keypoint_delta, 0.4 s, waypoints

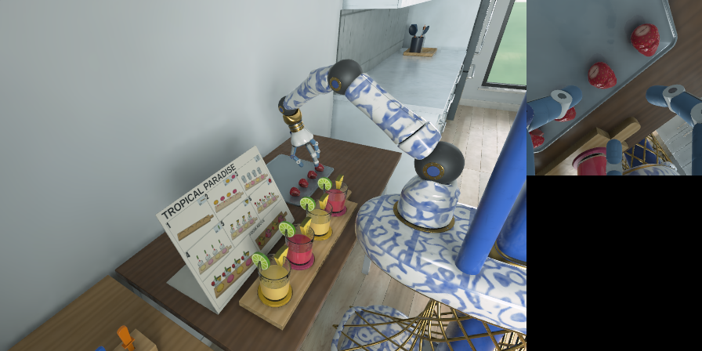R 177 596 1083, 38 92 -10, 90 -40 -18, 72, tips 0 -44 146, 38 22 146, -38 22 147. Base. Camera 691, -2 52 85, 100 4 0

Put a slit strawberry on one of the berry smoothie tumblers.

R504514507491501508497502489i500500500m500501500 B500500500
